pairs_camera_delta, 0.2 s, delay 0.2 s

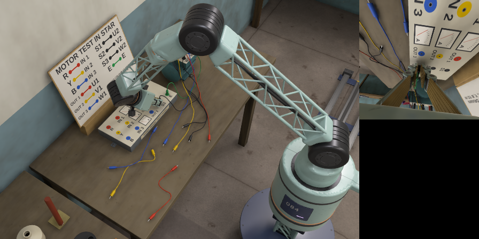R -105 -83 1857, 36 6 93, -84 -42 35, 10. Base. Camera 2281, -1 -62 -78

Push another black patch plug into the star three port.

position x=+0 y=+0 z=+0 rotation rx=+0.0 ry=+0.0 rz=+0.0 grip=+14 | base forward=+0 left=+0 turn_left=+0.0
